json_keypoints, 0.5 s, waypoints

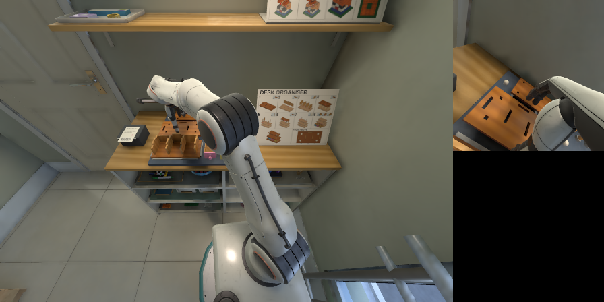R 728 333 103, 0 -1 -100, 99 -11 0, 117, tips 21 -3 177, 34 135 178, 9 135 178, -14 57 94, -30 55 85. Base. Camera 18 149 655, 64 -8 -77, -12 -99 0
{"arm": {"points": [727.7, 334.2, 223.2, 659.9, 340.7, 103.1, 795.6, 326.0, 103.3], "thumb": [20.8, -2.6, 176.8], "index": [34.1, 135.1, 177.8], "middle": [8.7, 135.2, 178.1], "ring": [-13.7, 57.1, 93.7], "little": [-30.3, 55.3, 84.6]}, "base": [0.0, 0.0, 0.000]}

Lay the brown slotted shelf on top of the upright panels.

{"arm": {"points": [737.0, 332.8, 177.3, 668.9, 339.4, 57.4, 804.6, 324.6, 57.2], "thumb": [20.9, -2.5, 176.8], "index": [34.1, 135.4, 177.8], "middle": [8.7, 135.5, 178.1], "ring": [-13.7, 57.1, 93.8], "little": [-30.1, 55.4, 84.6]}, "base": [0.1, 0.0, 0.000]}
